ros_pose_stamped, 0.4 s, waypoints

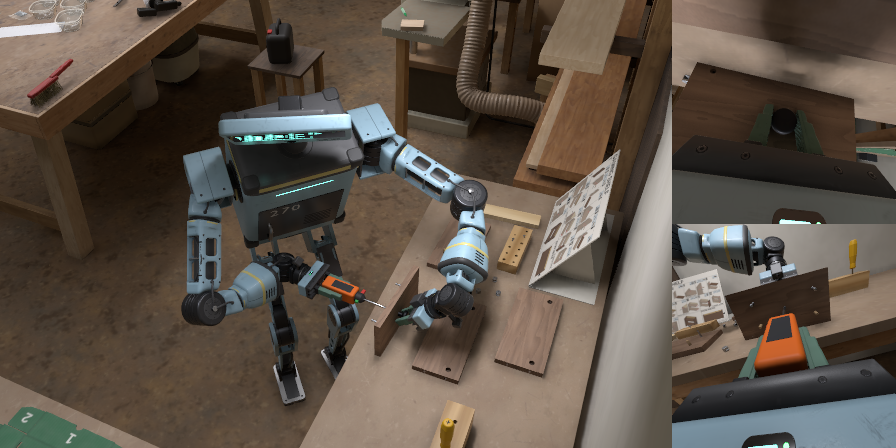R 321 41 843, 78 63 1, 63 -78 -2, 42. L 479 167 841, -53 -44 -72, 64 -77 0, 30. Base. Camera 1560 -361 2312, -70 22 -68, 35 94 -5
right_pose: {position: {x: 0.3213, y: 0.0411, z: 0.8432}, orientation: {x: -0.664, y: -0.229, z: -0.669, w: 0.242}}
right_gripper: {position: 0.0418}
left_pose: {position: {x: 0.4788, y: 0.1666, z: 0.8410}, orientation: {x: 0.872, y: 0.316, z: -0.352, w: 0.127}}
left_gripper: {position: 0.0303}
base: {forward: 0.0000, left: 0.0000, turn_left: 0.000}

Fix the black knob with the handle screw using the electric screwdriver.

right_pose: {position: {x: 0.3269, y: 0.0445, z: 0.8445}, orientation: {x: -0.665, y: -0.229, z: -0.669, w: 0.242}}
right_gripper: {position: 0.0318}
left_pose: {position: {x: 0.4728, y: 0.1610, z: 0.8406}, orientation: {x: 0.870, y: 0.312, z: -0.359, w: 0.128}}
left_gripper: {position: 0.0004}
base: {forward: 0.0000, left: 0.0002, turn_left: 0.000}
